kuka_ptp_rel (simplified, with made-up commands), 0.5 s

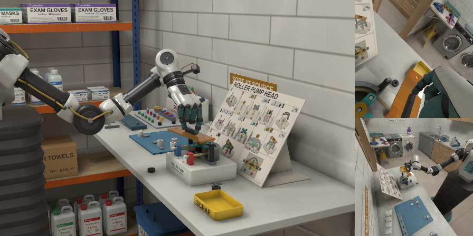R joints 46 10 77 -30 -109 60, 547 -406 175, 0 0 -100, 17 -99 0, 29, tips 15 17 124, 16 76 125, 6 45 62, -10 42 56, -22 41 51. Torso joints 433. Base. Camera -99 -1666 554, 42 88 -24, 90 -43 0

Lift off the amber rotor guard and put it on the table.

PTP_REL {A1 -17.34, A2 0.62, A3 8.61, A4 0.41, A5 0.79, A6 13.74}
GRIP(13.3)
